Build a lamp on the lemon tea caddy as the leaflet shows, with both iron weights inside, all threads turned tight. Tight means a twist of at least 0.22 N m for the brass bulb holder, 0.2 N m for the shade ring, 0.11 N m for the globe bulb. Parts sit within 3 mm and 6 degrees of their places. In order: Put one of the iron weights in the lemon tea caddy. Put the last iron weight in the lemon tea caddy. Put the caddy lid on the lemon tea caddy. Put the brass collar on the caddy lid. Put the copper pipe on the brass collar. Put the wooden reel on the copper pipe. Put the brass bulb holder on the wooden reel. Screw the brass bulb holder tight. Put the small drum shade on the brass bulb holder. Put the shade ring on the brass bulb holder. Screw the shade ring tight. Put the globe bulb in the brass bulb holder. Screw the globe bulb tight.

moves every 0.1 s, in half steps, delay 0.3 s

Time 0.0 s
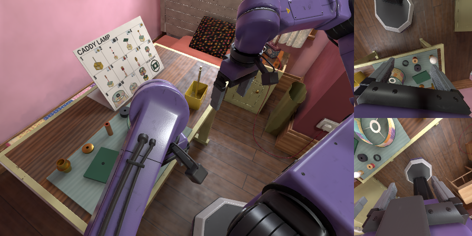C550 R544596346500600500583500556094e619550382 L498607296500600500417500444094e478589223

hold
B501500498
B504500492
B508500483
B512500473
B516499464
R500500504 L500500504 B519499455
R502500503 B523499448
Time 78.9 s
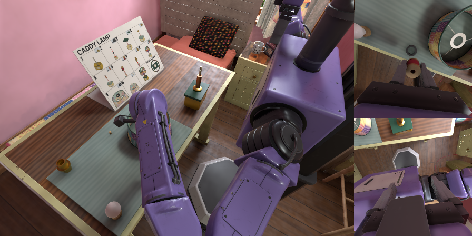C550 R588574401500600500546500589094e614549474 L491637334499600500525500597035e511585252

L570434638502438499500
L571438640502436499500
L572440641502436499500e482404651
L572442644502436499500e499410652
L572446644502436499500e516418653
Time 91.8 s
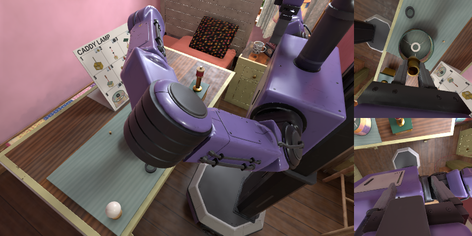C550 R588574401500600500546500589094e614549474 L491610375499600499403500523030e503547294

L622470622502490499500e549464623
L618476624502488499500e555472626
L614486629502488499500e560486630
L608496626502490499500e562498629
L588516606502492499500
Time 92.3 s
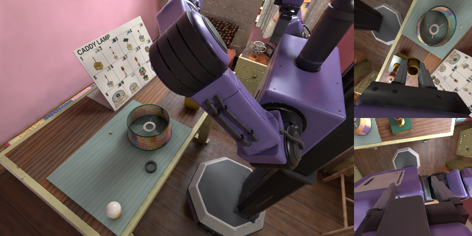C550 R588574401500600500546500589094e614549474 L515603398499600499401499516030e512538318

L563530578
L535530544
hold
hold
hold
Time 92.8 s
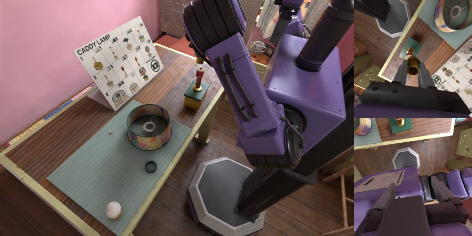C550 R588574401500600500546500589094e614549474 L534605420499600499401500510030e521538339

hold
hold
L500502500
L500506500
L500510500
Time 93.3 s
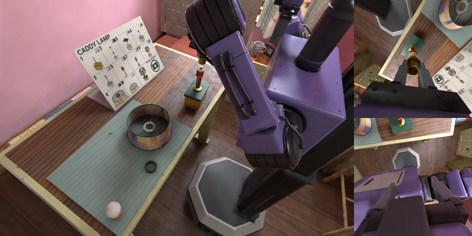C550 R588574401500600500546500589094e614550475 L535606421500600500401500510030e522539339

L500512500
L500514500
L500514500
L500514500
L500512500
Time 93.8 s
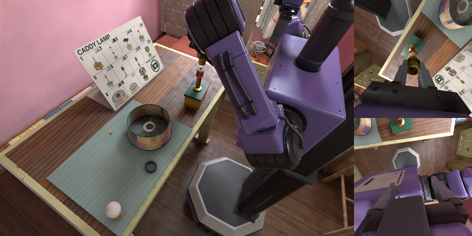C550 R588574401500600500546500589094e614550475 L535608421500600500401500510030e521539340

L500512500
L500512500
L500514500
L500514500
L500514500
